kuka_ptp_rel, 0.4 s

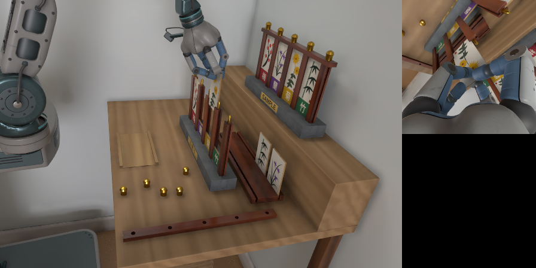R joints 70 -80 14 86 11 54 5, 613 -106 295, 44 -3 -90, 89 -8 44, 0, tips 0 0 152, 21 0 125, 0 18 162, -21 0 125. Torso joints 586. Base. Camera 250 -878 595, 35 79 -50, 93 -36 9

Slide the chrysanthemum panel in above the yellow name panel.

PTP_REL {A1 2.47, A2 -2.09, A3 4.07, A4 8.48, A5 -2.41, A6 -12.42, A7 2.81}
GRIP(0.5)
